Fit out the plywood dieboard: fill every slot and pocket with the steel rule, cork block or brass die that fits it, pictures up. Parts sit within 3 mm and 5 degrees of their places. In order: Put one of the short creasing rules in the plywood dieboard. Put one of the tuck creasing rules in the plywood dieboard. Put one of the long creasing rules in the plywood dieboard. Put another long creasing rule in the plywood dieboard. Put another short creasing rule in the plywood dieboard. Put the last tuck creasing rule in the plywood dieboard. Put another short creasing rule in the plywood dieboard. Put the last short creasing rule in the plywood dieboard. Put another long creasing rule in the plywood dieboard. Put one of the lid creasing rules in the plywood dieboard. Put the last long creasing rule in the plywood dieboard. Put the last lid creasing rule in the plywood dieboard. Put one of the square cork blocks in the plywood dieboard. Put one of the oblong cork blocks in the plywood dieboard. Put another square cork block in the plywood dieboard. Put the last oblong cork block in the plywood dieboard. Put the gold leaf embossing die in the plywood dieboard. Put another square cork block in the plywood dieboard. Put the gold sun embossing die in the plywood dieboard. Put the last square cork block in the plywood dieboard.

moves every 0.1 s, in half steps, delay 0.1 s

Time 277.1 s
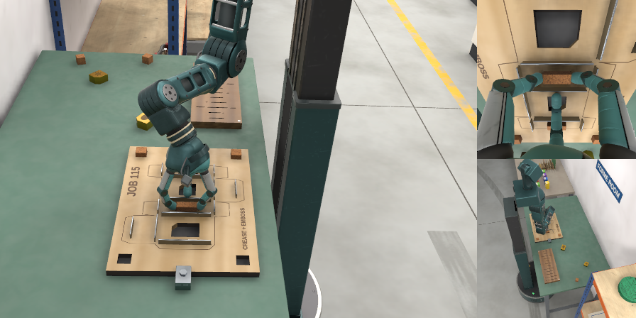C536 R483706492500600499411500545044t500466653i531518653m482511649e499650558

Rt500497500i502501500m497502500
Rt500495500i505503500m489506502
Rt500497500m489507503
Ri505503500m490506503
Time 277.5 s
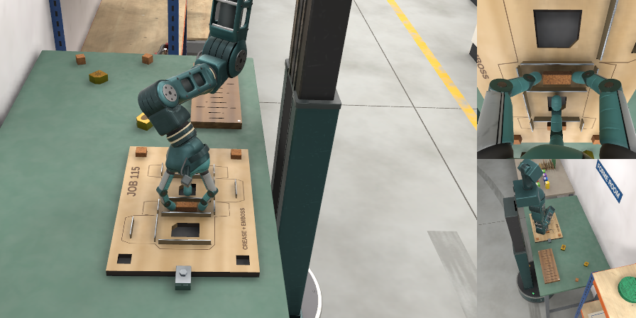C536 R483706492500600499411500545054t500462653i534520653m475514650e499650558

Rm494503502
R498498500i500500499
Ri497499500m498501500
R500492500i497498500
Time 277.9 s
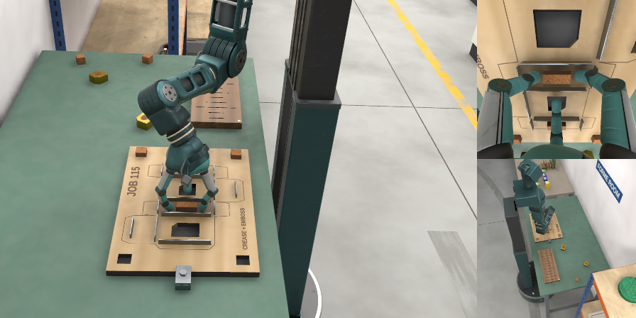C536 R483706492500600499411500545062t500461653i536521652m467519653e499650558

R502484500
R502472500
R500458500
R497458505502502500500
